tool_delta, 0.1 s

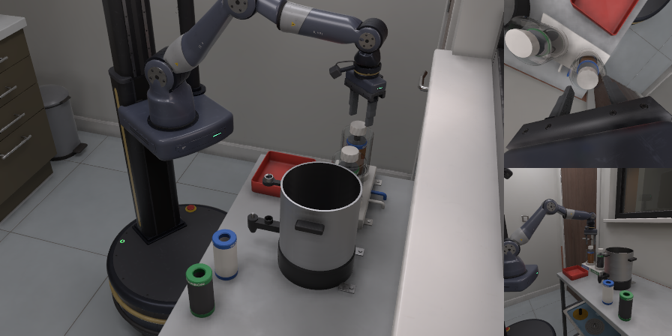R 280 731 1242, 0 100 -1, -47 1 88, 58. Base. Camera 957, -1 59 81, 100 1 0

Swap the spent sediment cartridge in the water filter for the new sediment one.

R503500525 B500500500
